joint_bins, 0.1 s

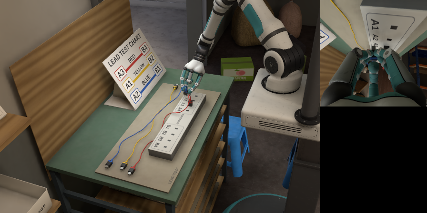R joints 37 45 106 -133 -54 -22, 513 -157 114, 20 59 -78, -64 68 35, 18, tips 0 -14 146, 14 -5 147, 11 12 151, 13 -17 93, -15 -6 150. Torso joints 810. Base. Camera -49 1282 1122, 36 -73 -58, -91 -40 -8

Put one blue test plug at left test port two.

131 134 120 121 115 135 6 128 128 128 128 128 128 128 128 128 128 128 128 128 128 128 128 128 128 128
